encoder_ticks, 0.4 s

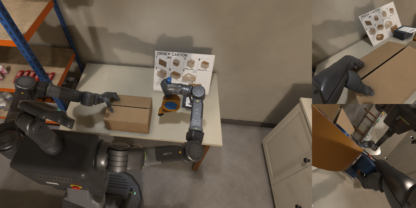R joints 37 65 -22 78 -33 75 14, 511 -353 1164, 82 56 -8, -57 82 -7, 0, tips 35 61 104, 20 35 72, 6 33 72, -9 29 70, -22 29 69. L joints 87 23 -109 107 -143 50 -76, 451 -55 960, -3 -34 -94, -98 20 -4, 83, tips 15 0 126, 20 -98 127, 5 -98 125, -12 -99 121, -28 -98 106. Torso joints 374. Base. Camera -264 -407 2047, 57 7 -82, 12 -99 0
2472,2787,1793,2935,1667,2903,2203,0,35,61,104,20,35,72,6,33,72,-9,29,70,-22,29,69,3043,2305,804,3266,423,2621,1179,83,15,0,126,20,-98,127,5,-98,125,-12,-99,121,-28,-98,106,374,0,0,2048

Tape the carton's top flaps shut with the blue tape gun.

2426,2781,1806,2952,1673,2903,2132,0,34,65,102,20,45,53,5,45,57,-10,39,47,-21,38,44,3013,2299,796,3248,393,2613,1187,85,15,2,125,21,-98,126,4,-100,125,-12,-101,121,-28,-101,104,374,0,0,2048
